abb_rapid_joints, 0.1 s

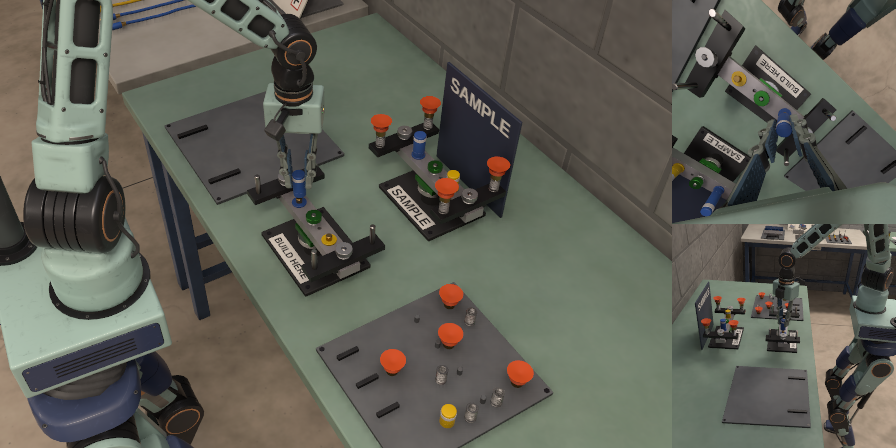R joints -57 25 -44 120 24 44 118, 414 131 1000, 0 0 -100, -86 51 -1, 23. Torso joints 415. Base. Camera 32 -833 1935, 30 63 -72, 90 -43 0
MoveAbsJ [-56.8,24.6,-44.5,119.9,24.4,44.4,117.9], vmax, fine, tool0;
g_MoveTo 22.9;
Set_torso [415.3];
Set_base [0.0,0.0,0.0];

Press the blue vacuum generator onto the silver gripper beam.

MoveAbsJ [-56.4,25.0,-44.0,120.1,24.9,44.3,117.5], vmax, fine, tool0;
g_MoveTo 13.1;
Set_base [0.1,0.0,0.0];
